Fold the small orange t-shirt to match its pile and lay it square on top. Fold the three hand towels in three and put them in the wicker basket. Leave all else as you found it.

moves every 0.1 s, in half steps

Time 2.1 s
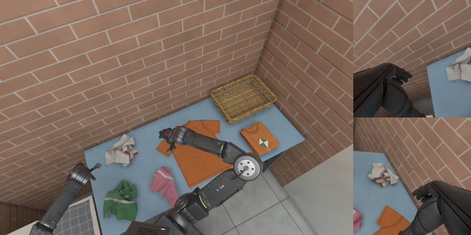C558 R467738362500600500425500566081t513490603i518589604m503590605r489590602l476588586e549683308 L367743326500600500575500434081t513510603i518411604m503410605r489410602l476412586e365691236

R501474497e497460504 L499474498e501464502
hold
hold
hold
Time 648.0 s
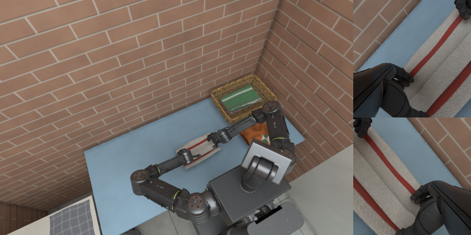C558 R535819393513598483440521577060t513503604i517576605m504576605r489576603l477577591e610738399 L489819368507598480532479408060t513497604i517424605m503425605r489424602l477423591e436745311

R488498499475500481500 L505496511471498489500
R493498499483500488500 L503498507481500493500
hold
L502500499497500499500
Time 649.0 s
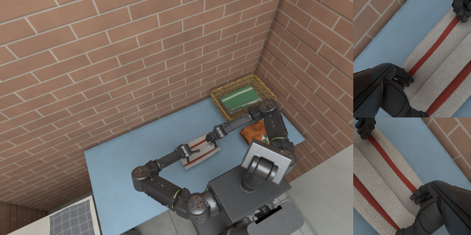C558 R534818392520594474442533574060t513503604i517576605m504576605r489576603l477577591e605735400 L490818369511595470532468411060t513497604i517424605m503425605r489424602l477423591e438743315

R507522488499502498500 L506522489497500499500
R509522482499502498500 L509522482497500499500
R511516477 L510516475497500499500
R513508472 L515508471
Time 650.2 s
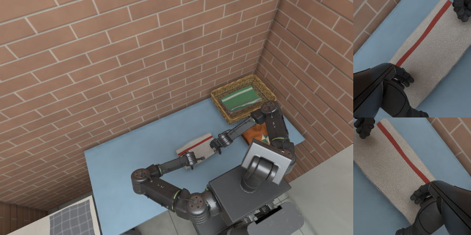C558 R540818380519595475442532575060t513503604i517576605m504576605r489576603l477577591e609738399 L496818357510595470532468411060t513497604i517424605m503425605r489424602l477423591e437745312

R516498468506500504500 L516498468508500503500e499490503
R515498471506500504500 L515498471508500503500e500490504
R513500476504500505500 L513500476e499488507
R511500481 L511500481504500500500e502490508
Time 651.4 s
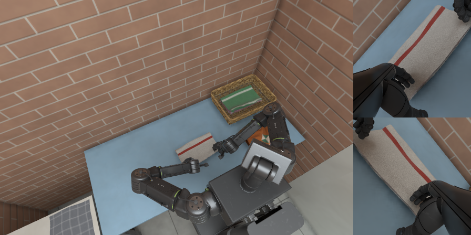C558 R543818376513598484440520577052t513506604i517571605m504572605r489572603l477573592e613740398 L498818352507598480532479408052t513493604i517429605m503428605r489428603l477427592e437743313

R501508526532494525500t500505500i500495500m500495500r500496500l500496500e531512490 L481508511537506513500t500494500i500505500m500505500r500504500l500505500
R498512525535494528500t500505500i500496500m500495500r500496500l500496500 L484514512543506515500t500495500i500504500m500505500r500504500l500504500
R499518521536494530500m500495500l500496500 L485518511544506515500t500497500i500502500m500501500l500504500
R497528517533496529500t500504500m500499500 L489530510542504514500t501489499i500506499m500502499
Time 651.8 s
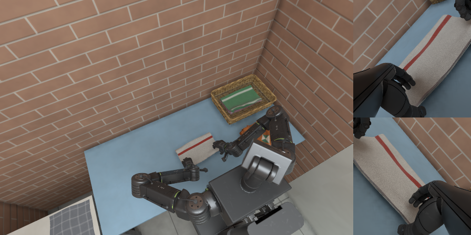C558 R542820381497600504435495576042t513511604i517566605m504567605r489567603l477568592e617744396 L495820355498600505529505404042t513487604i517433605m503432605r489434603l477432592e436748309

R499538512530498526500t501512498i500494499m500497499 L493538508536502512500t500498500i500501500m500501500e509552467
R499542507523500520500t500502500i500499500m500499500e519550474 L496542506530502508500t500490499i500506500m500505500e512554468
R499538503518500516500t500498500i501501500e517546474 L496538502523500507500t499505501i500499501m500501501e511546471
R500526500t499495501e514530482 L499526498i500499500e507528481
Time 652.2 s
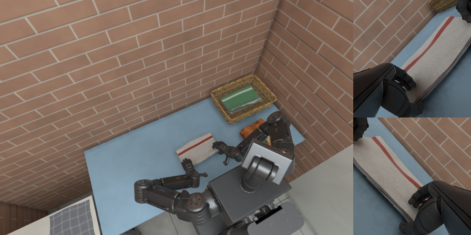C558 R541826383486597517436478574038t513515604i518565605m504565605r489567603l477568592e620752392 L494826357493598521528522407034t513483604i517437606m503435605r489434603l477432592e438756303

Lm500499500
L502506499503500501500
hold
L500502500
hold
Lt501500499
hold
R500504500m500501500
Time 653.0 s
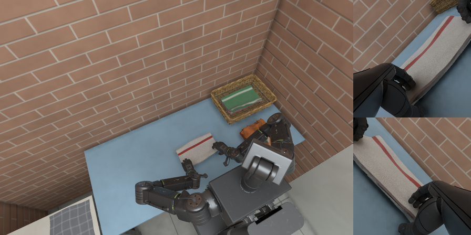C558 R541827383485597518437476574040t512513605i518566605m504565605r489567603l477568592e621754390 L494827357493597523528524407040t513487604i517435605m503434605r489434603l477432592e439758302

L499504498
Rm499501500
R500504500 L500506500
Lt500500501
hold
Lt500500501
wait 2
R500504500504500503500t500505500i500495500m501495500r500494499l500496500 L500506500503500501500t500495500i500505500m500505500r500506500l500504500
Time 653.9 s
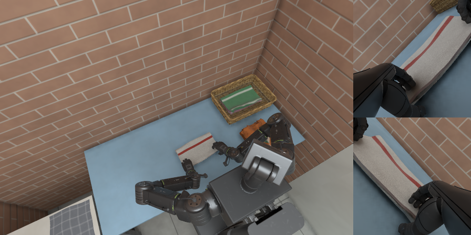C558 R541827383485597518437476574040t512513605i518566605m503566605r489566603l477568592e621754390 L494827357493597523528524407040t513487605i517435605m503434605r489434603l477432592e439758302

R498504501507500506500 L498504501507500501500
R497504504508500507500t500505500m500495500 L499504503511500504500i500505500m500505500r500506500l500504500
R497504504511500508500t500505500i500495500m500495500r500495500l500497500 L498502505513500505500t500495500i500505500m500505500r500506500l500504500
R497504504511500508500t500504500i500495500m500495500l500496500 L500502504513500505500t500495500i500505500m500505500r500506500l500504500
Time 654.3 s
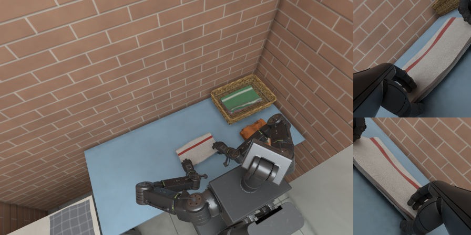C558 R541827384481595523438470572028t512519605i518559605m503560605r489559602l477563592e621756390 L493827358491596528527529408028t513482605i517441605m503441605r489442603l477438592e439759302

R496502502511500508500t500504500m500495500r500496500 L499502503513500505500t500495500i500505500m500505500r500506500l500504500
R496502502511500510500t500505500i500495500m500495500r500495500l500496500 L499504503513500505500t500495500i500505500m500505500r500506499l500505500
R497502504511500510500i500495500m500495500l500495500 L499504503513500505500t500495500i500505500m500505500r500506499l500505500
R497502504511500510500t500505500i500495500m500495500r500496500l500495500 L498504505512500503500t500495500i500505500m500505500r500506500l500505500
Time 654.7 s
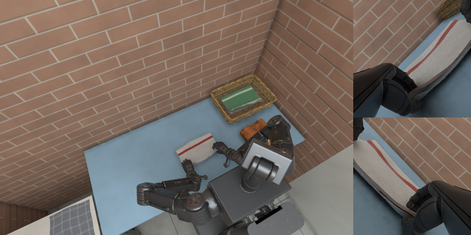C558 R540827385476593529440463570018t513524605i518554605m503554605r489554602l477557592e622758388 L493827359489593535526537411017t513476605i517447605m503446605r489450602l477444592e440761301

R497502504511500508500t500504500i500495500m500495500r500496500l500495500 L498504505514500502500t500494500i500505500m500505500r500505500l500506500
R497502504511500508500t500505500i500495500m500494500r500496500l500494500 L498504505514500502500t500494500i500506500m500506500r500505500l500506500
R497504504511500508500t500506500i500495500m500494500r500496500l500494500 L499504503513500505500t500493500i500506500m500506500r500506500l500506500
R497504504511500508500t500506500i500494500m500494500r500495500l500494500 L499502503513500505500t500493499i500507499m500507499r500505500l500506500
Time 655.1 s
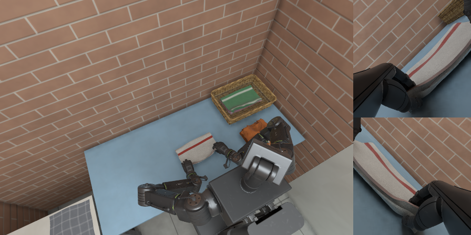C558 R539827386471589534441455568010t513527605i518549606m503549606r489549602l477551592e622759387 L493827360487590542525544414010t513473606i518451606m503450607r489455603l476451592e441763301

R495504504511500508500t500507499i500494500m500493499r500495500l500494500 L498502505513500505500t500497499i500508499m500508499r500506500l501506500
R496502502508500507500t500509499i499493499m500492499r500495500l500494500 L498504505511500504500i500509498m500508498r500506499l501506500
Rt500504498i499492498m500492498r500495500l500494500 L499504503i500509498m500509498l500506500
R500504500t500504499i499492498m500491499r500495500l500494499 Li500508498m500509498l500505499
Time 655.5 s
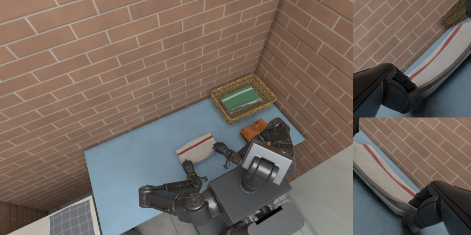C558 R538826386468587538443450566006t513526606i518545606m503545607r489544602l476543592e621761387 L493826361485587547524550417008t513475606i518455606m503455607r489461602l476458592e442765299

R498504501501500502500t500512497i500494498m501495497r500494500 L499504498t500489497i499506498m501505497
Rt501523493i499490496m501493496 L499504498t501477493i498511496m501507496
Rt503532487i498486494m501491494 Lt502468487i498516493m501509494
R500504500t503534485i498484493 L498504501t503467486i498518492m501511494
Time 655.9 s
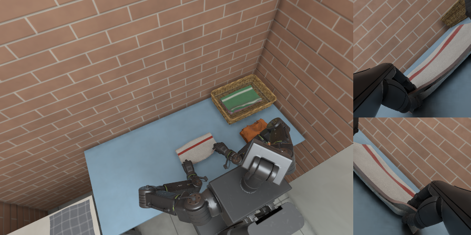C558 R538827386467586538444450565003t514528606i522543606m502544607r489541603l476540591e621761386 L493826361485587547524550417005t513473605i516456606m502455607r489461602l477460591e442765299

hold
Rt503534484i494485493m502489494
Ri496483492
Rt504533485 Lt503468486
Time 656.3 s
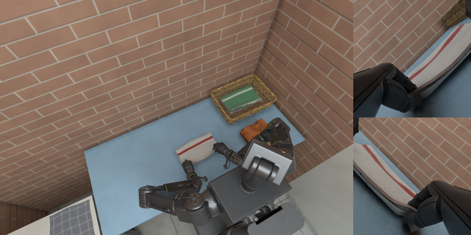C558 R538827386467586538444450565002t513529606i518544606m504545607r489540603l476540591e621761386 L493826361485587548524550417004t514472605i518456606m503455607r489461602l477460591e442765299

hold
R500502500r501498499 L499502498e499504485
R499490503e513496499 L496492502502500499500e494504474
R496474506e525494493 L494476505e490500465
R493454514e536490492 L487456515e485494463
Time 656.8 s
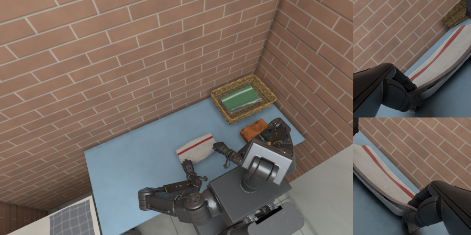C558 R538825387468587538443450566002t513530606i519545606m504545607r489540603l476540591e623761386 L492825362486587548524550417004t514472605i518456606m503455607r489462602l477460591e441766296

R490438525e534478497 L482438522m502512494e481488460
R484428532 L479428530502500499500e483486464
R480424538 L477426535e487488467
R478426539 L474426539m498512494e490490474
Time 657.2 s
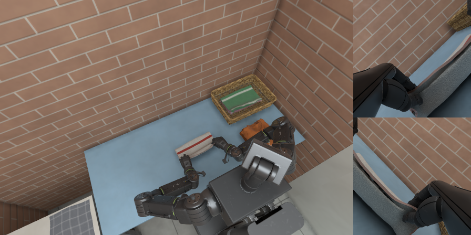C558 R536813392468587538443450566002t513530606i519545606m504545607r490539602l476540591e627757387 L489813366486587548525550417003t515471605i518456606m507455607r489462602l477460591e439764289

R478426541500500500500 L475426541e490486487
R476428542 L474428543
R475430545 L477430544
R476436549500496500500 L477434546500496500500
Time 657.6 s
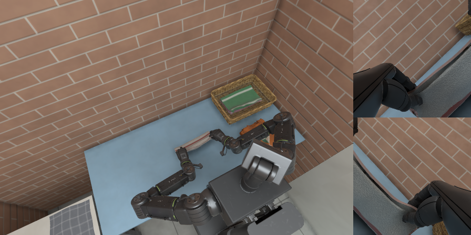C558 R531801400468587538443450566002t513530606i519545606m504545607r490539602l476540591e627750390 L485801374486587548525550417003t514471605i518456606m506455607r489462602l477460591e437761289

R478438552501494502500 L481438544500494500500
R482440555501492502500 L484442545500490500500
R482442557501492502500 L487442548501490502500e500480547
R483444559500490500500 L493442550501490502500e503480554
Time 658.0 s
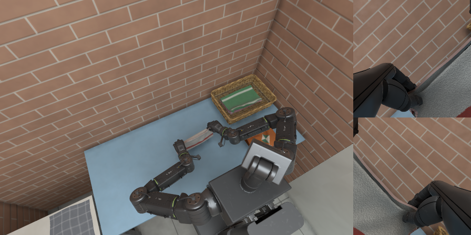C558 R528790409466587536441450564002t513530606i519545606m504545607r490539602l476540591e628743392 L482791382484587547529550418003t514471605i518456606m506455607r489462602l477460591e436758295

R486446560500490500500 L494444549500490500500e506480555
R490450558500490500500 L497450546502490499500
R492454553501492502500e503456507 L503456543502492499500e522516538
R493458552503492501500 L510456544503494501500e568596512
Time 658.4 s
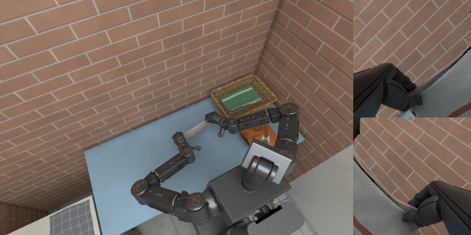C558 R525782419464587534437451560002t513530606i518545606m504545607r490539602l476540591e629735393 L481782391482587546533550420003t514471605i518456606m506455607r489462602l477460591e438756303

R495458555503492501500 L510456546503492501500e631664501
R495456564500492500500 L502458547501490502500e677678505
R498454572500492500500 L496462548500486500500e691642525
R498454576500492500500 L500462551500486500500e680588548
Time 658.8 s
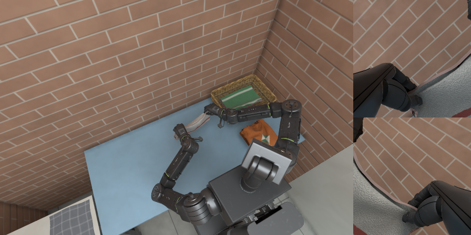C558 R525774430463587533435450557002t513530606i518545606m504545607r490539602l476540591e629729395 L483773400480587546536550421003t514471605i518456606m506455607r489462602l477460591e462782305

R500456580500490500500 L508464554501486502500e654544565
R499456582500490500500 L514462558501486502500e627512573
R500458584501490502500 L519462560501488502500e602490576
R500460584503492501500 L524460560501488502500e580476575
